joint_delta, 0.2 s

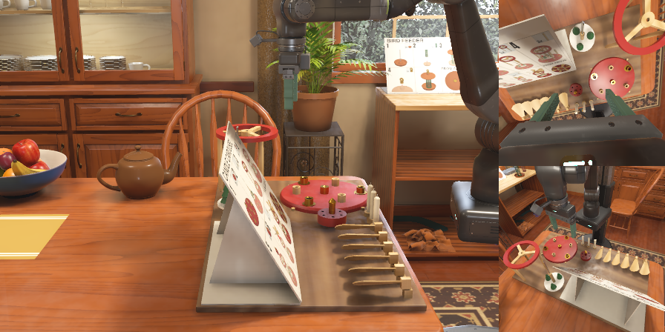R joints -26 36 55 0 90 24, 599 195 1087, -1 0 -100, 4 -100 0, 89. Torso joints 399. Base. Camera 375 1691 1382, 21 -93 -29, -98 -21 -1

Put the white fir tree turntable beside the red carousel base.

R524570413502512441460 B500500500
